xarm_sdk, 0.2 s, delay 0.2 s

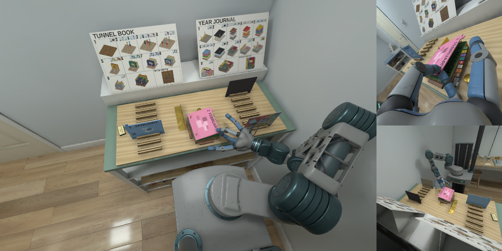R 347 -67 84, 66 72 -23, -2 -29 -96, 0, tips 0 -10 157, 97 0 156, 0 9 157, -97 0 156. Base. Head -10 58. Camera 8 151 738, 52 -9 -85, -17 -99 0
arm.set_servo_cartesian([346.6, -66.7, 84.4, -103.5, -10.2, -40.0])
arm.set_gripper_position(2)
arm.move_thumb(0.0, -10.0, 156.9)
arm.move_index(97.1, 0.0, 156.3)
arm.move_middle(0.0, 9.4, 156.8)
arm.move_ring(-97.1, 0.0, 156.2)
base.move(0.0, 0.0, 0.0)
head.move(-9.9, 58.1)

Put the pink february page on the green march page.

arm.set_servo_cartesian([341.0, -71.3, 86.5, -116.4, -8.9, -37.7])
arm.set_gripper_position(83)
arm.move_thumb(0.0, -17.8, 156.8)
arm.move_index(112.1, 0.0, 147.3)
arm.move_middle(0.0, 17.3, 156.9)
arm.move_ring(-113.1, 0.0, 147.2)
